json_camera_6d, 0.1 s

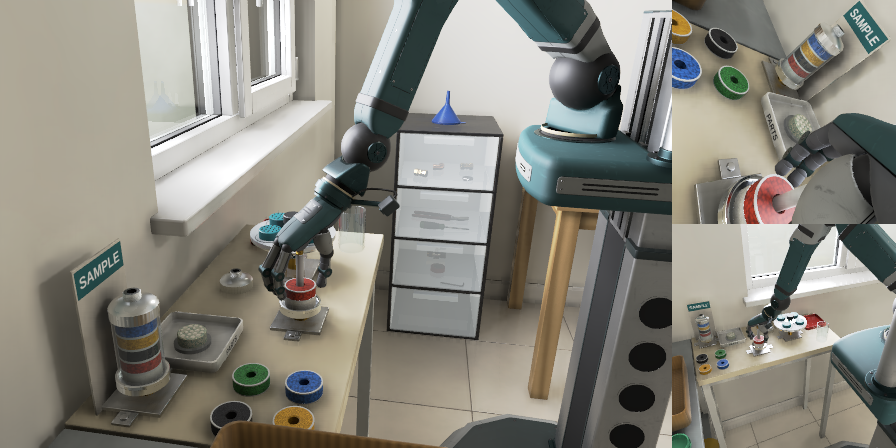R -55 95 854, -5 91 42, -87 17 -47, 57, tips 15 11 125, 21 82 125, 4 83 126. Base. Camera 1281, 1 -93 -36
{"arm": {"position": [-0.055, 0.095, 0.854], "rotation": [0.499, 0.386, -0.776, -0.865, 0.170, -0.472], "gripper": 0.057, "thumb": [0.015, 0.011, 0.125], "index": [0.021, 0.082, 0.125], "middle": [0.004, 0.083, 0.126]}, "base": [0.000, 0.000, 0.000]}

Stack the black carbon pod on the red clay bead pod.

{"arm": {"position": [-0.053, 0.091, 0.848], "rotation": [0.507, 0.385, -0.771, -0.861, 0.173, -0.479], "gripper": 0.057, "thumb": [0.016, 0.011, 0.125], "index": [0.022, 0.083, 0.125], "middle": [0.004, 0.083, 0.126]}, "base": [0.000, 0.000, 0.000]}
